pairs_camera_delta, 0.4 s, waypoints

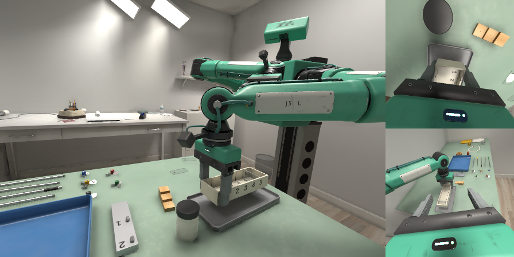R 203 -120 582, -62 52 -59, -75 -16 65, 90. L 50 150 414, -3 98 19, -54 -18 82, 64. Camera 1091, 5 -98 -19

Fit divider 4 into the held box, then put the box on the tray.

R: position x=+1 y=+0 z=+0 rotation rx=+0.0 ry=+0.0 rz=+0.1 | L: position x=+0 y=+11 z=+2 rotation rx=-0.1 ry=-0.2 rz=+0.0 grip=-10
